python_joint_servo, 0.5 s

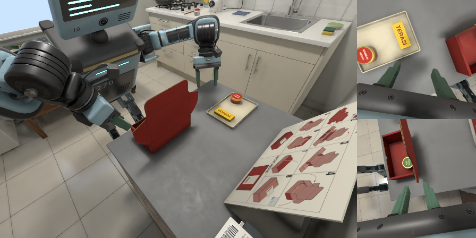R joints 146 34 -90 72 125 -92 -47, 587 -162 229, -4 43 -90, 100 1 -3, 30. L joints 138 59 -87 109 96 -82 17, 541 264 130, 27 -20 -94, -56 -83 1, 68. Torso joints 296. Base. Camera 928 -247 532, -55 46 -70, 68 73 -5
right.servo_j([2.550, 0.600, -1.575, 1.258, 2.174, -1.601, -0.823])
right.gripper.move(0.030)
left.servo_j([2.401, 1.027, -1.515, 1.902, 1.680, -1.439, 0.298])
left.gripper.move(0.068)
torso.move(0.296)
base.move(0.000, 0.000, 0.000)

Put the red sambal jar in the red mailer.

right.servo_j([2.544, 0.601, -1.577, 1.260, 2.172, -1.597, -0.825])
left.servo_j([2.348, 1.051, -1.497, 1.453, 1.811, -1.510, -0.465])
torso.move(0.299)
